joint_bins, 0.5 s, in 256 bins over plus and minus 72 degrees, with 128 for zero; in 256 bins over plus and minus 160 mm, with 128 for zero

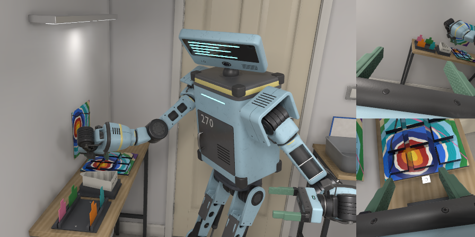R joints 67 -18 30 47 105 113 106, 523 -300 114, -39 -55 -74, -82 57 1, 80. L joints -24 27 68 111 128 -83 117, 230 507 258, 77 -63 -7, -63 -78 5, 110. Torso joints 508. Base. Camera 919 1077 782, -49 -82 -31, -87 50 5

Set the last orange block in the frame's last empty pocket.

128 128 126 128 129 129 128 185 128 128 128 128 128 128 128 255 128 128 128 128
